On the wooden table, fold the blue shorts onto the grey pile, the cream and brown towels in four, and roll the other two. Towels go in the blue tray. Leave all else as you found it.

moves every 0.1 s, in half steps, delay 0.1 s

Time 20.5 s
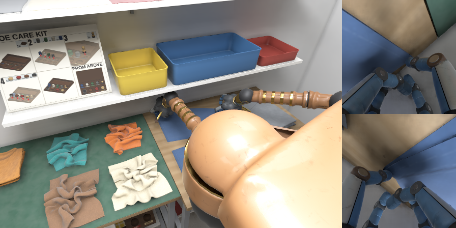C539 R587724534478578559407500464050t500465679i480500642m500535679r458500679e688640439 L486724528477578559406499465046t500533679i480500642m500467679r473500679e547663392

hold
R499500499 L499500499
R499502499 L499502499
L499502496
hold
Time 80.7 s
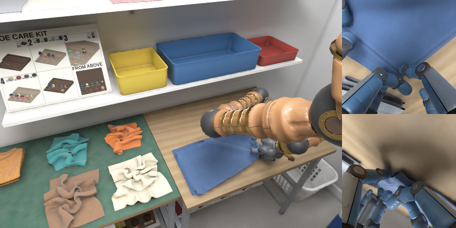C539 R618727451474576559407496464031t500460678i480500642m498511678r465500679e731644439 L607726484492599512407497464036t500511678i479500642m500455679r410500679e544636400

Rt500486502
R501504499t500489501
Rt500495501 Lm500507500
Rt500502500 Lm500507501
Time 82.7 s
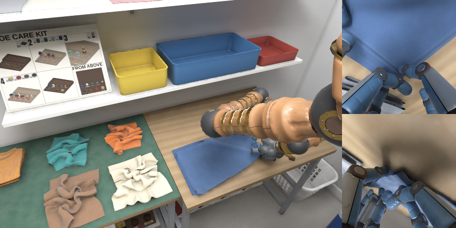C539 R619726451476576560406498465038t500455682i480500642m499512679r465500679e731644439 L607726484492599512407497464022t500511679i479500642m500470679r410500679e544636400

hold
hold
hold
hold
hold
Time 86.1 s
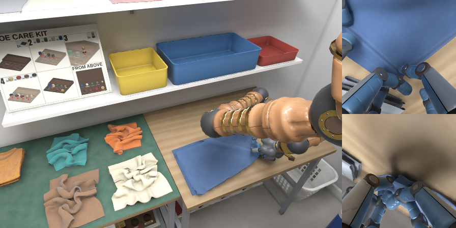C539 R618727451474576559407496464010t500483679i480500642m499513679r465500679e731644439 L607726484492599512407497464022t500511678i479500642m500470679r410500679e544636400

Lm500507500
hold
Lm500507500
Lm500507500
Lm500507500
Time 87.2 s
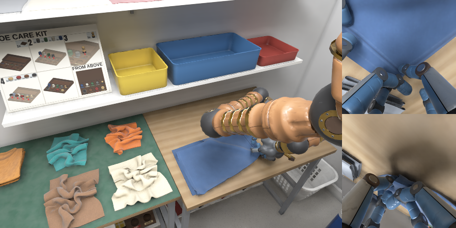C539 R618727451474576559407496464010t500483679i480500642m498513679r465500679e731644439 L607726484492599512407497464012t500511679i479500642m500480680r410500679e544636400

Rt500519490
Rt500518489
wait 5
Lt500486492m500515492
hold
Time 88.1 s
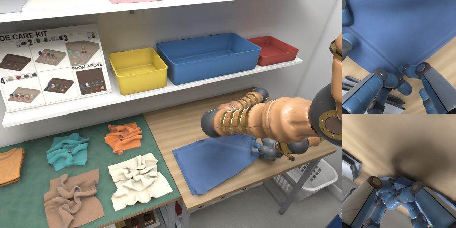C539 R618727451474576559407496464003t500490677i479500642m498512679r465500679e731643439 L607726484492599512407497464012t500511679i479500642m500480680r410500679e544636400

Lm500515492
Lm500515491
hold
hold
hold
Rt500517490
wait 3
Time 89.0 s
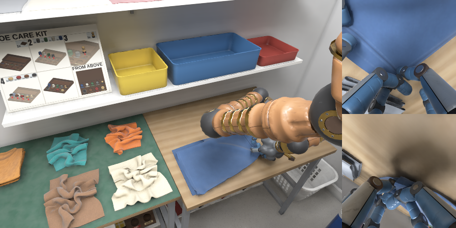C539 R618727451474576559407496465002t500491678i479500642m498513679r465500679e731643439 L607726484492599512407497464001t500505676i479500642m500485678r410500679e544636400

hold
hold
L499498499
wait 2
R496488496 L497488497
R493476496 L494476497
R493470496 L493470496
R492470494 L493472496
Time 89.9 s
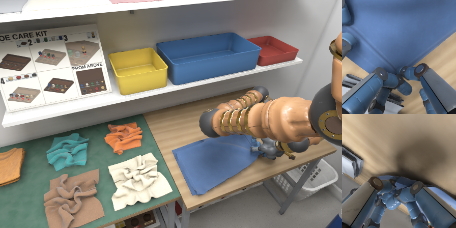C539 R618723451474577559407496464002t500491678i479500642m499513679r465500679e731643440 L606723484492599512407497464001t500505676i479500642m500485678r410500679e542636400

R492472494 L493472496
R493472496 L493472496
R493470496 L494472497
R494470494 L493472496
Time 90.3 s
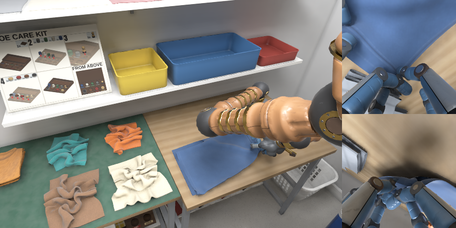C539 R616717451474577559407496464002t500491677i479500642m499513679r465500679e731643441 L605717484492599512407497464001t500505676i479500642m500485678r410500679e540634400

R494472494 L493472496
R493474496 L494474497
R496482499 L497484497
R499494499 L497494497
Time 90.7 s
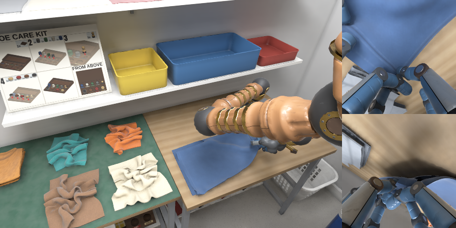C539 R615711450474577559407496464002t500491677i479500642m499513679r465500679e730642442 L604711483492599512407497464001t500505676i479500642m500485678r410500679e537633400

Le498492507
hold
hold
R486484491501500496500 L486484491501500496500
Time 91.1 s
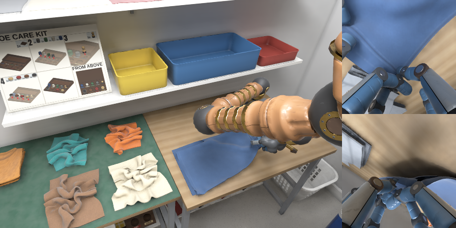C539 R615711450474576559407496464002t500491677i479500642m499513679r465500679e730642442 L603711483492599512407497464001t500505676i479500642m500485678r410500679e537632400

R472470486503500492500 L472468486503500492500
R465464481502500490500 L465464484503500492500
R465464484502500490500 L465466484503500492500
R468464484502500490500 L466466485503500492500
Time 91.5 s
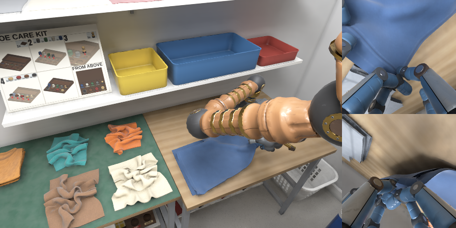C539 R609705448479577560407502464002t500491677i479500642m499513679r465500679e723645442 L598705481497599514407502464001t500505676i479500642m500485678r410500679e530632395

R469466485503500492500 L469466485503500492500
R469466485503502492500 L469466485503500492500
R469466485503502492500 L469466485503500492500
R470466484503500492500 L469466485502500493500t500492495
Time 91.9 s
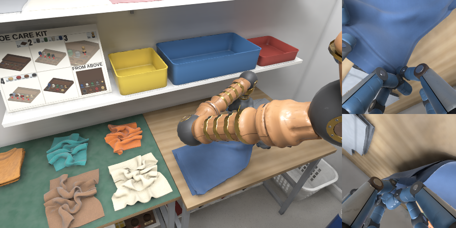C539 R602698445485578561407509465002t500491677i479500642m499513679r465500679e711648441 L591697478504599517407510464000t500505675i479500642m500485678r410500679e522633387

R468466484503500492500 L466466485502500493500e468492473
R463472483504500490500 L462472484503500492500e466496466
R462480481504500490500 L462480484503500492500e469502460
R470486487504500493500 L472488486502500493500
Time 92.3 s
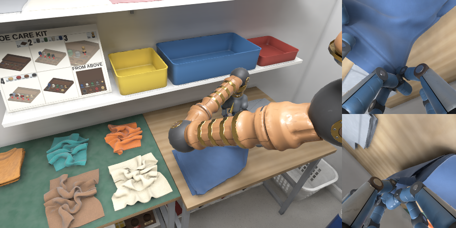C539 R595691442490578562408517465002t500491677i479500642m499513679r465500679e697650440 L583691475510598519408516465000t500505675i479500642m500485678r410500679e515633379

R483490491 L483492491501500496500
R490494493501500499500 L490494496500500497500
R487492493e489530460 L492492494500500497500
R483492491501498499500e498562412 L490492493
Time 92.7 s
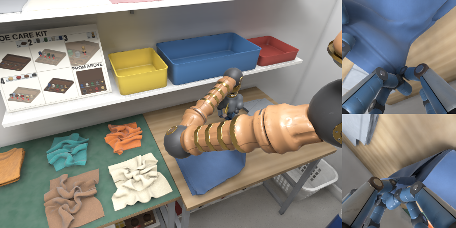C539 R590689440493577563408520465002t500491677i479500642m499513679r465500679e689651439 L578689473514597520409520465000t500505675i479500642m500485678r410500679e511633374

R487492493e503572385 L489492491501500496500
R489492491504500496500e490554398 L483490491503500494500
R475486488507502493500e461532423 L472488488503500494500
R465484487507500493500e449526424 L465486487503500492500
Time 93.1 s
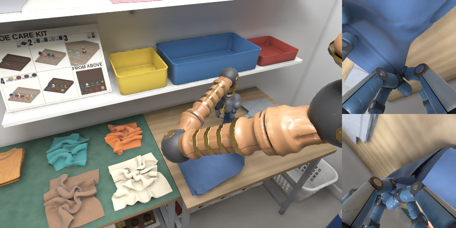C539 R586688438495577563409523465002t500491677i479500642m498513679r465500679e687664418 L575687472517596522409524465000t500505675i479500642m500485678r410500679e509634370

R469486485504500493500e456522429 L468486487503500492500
R475488488506500494500e461514443 L473486487503500494500
R479488490507498496500e465510450 L479488490501500496500
R479488490504498496500e468506456 L480490491500500494500
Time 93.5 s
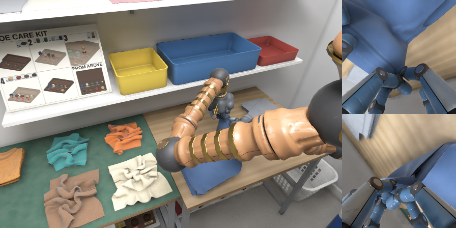C539 R579685436500576565411530466002t500491677i479500642m498513679r465500679e677668403 L567685469522595524411530466000t500505675i479500642m500485678r410500679e505634362

R480488491504500496500e468502461 L480488491502500493500
R480490491504500496500e469502466 L479490490
R478494488504500496500e471500470 L478492488501500496500
R473498487504498496500e465496476 L472500488503500494500
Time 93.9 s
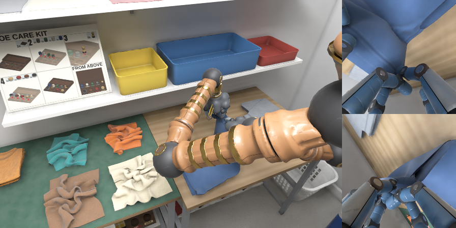C539 R575683434504575567412534467002t500491677i479500642m498513679r465500679e670669394 L563683467526593525412534466000t500505675i479500642m500485678r410500679e504635356

R469506485504498493500e462494481 L468508487503500492500
R463510483506500492500e456490484 L465510484504500490500
R461512483506500492500e452486485 L461510483504500490500
R461512483503500492500e452484485 L459512481504500490500
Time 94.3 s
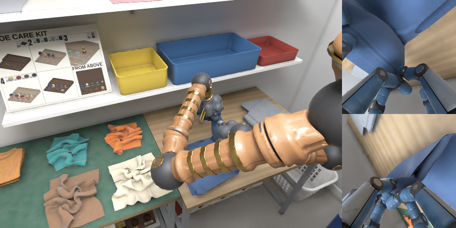C539 R567685431508572569415541468002t500491677i479500642m498513679r465500679e661668390 L555685464532591527414540468000t500505675i479500642m500485678r410500679e502637348

R461512483503500492500e451484487 L459514484504498490500
R459512481503498492500e452482488 L459512484503498492500
R461510483503498492500e452480491 L461512483503500492500
R461510483506498492500e451476489 L461512483504500490500
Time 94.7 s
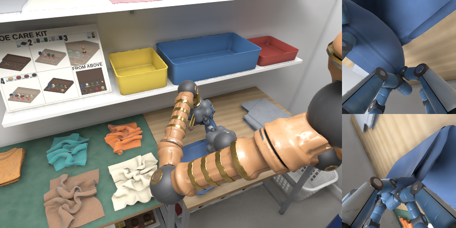C539 R557688427514569571418548469002t500491677i479500642m498513679r465500679e650664386 L545688461539587530418548468000t500505675i479500642m500485678r410500679e503640338

R461512483506498492500e451474489 L461514483503500489500
R463518483502500493500e452474494 L461520483503500492500
R465528484500500494500 L463528485503500494500
R466534485501500496500 L465534484501500496500
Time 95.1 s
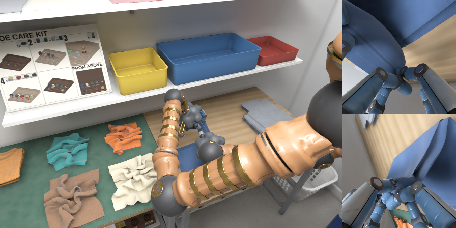C539 R548692424519566573422555471002t500491677i479500642m498513679r465500679e639659384 L536692457545583533422555470000t500505675i479500642m500485678r410500679e504641331

R465534484501498496500 L466536485501500496500
R465534484501498496500 L465534484503500494500
R466534485501498496500 L465534484503500494500
R465534484500498494500 L465534484503498494500
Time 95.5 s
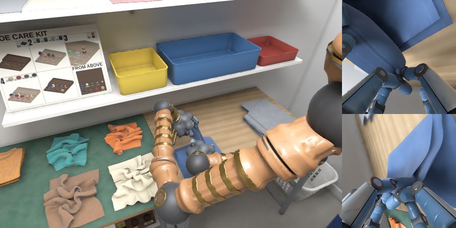C539 R540701421522563575424559472002t500491677i479500642m498513679r465500679e630653382 L528700454549580534424559471000t500505675i479500642m500485678r410500679e506644327

R466532485500500494500 L466534485503500494500e501502496
R469534485 L468536487500500497500
R472538486 L470540487
R476534487 L478534488
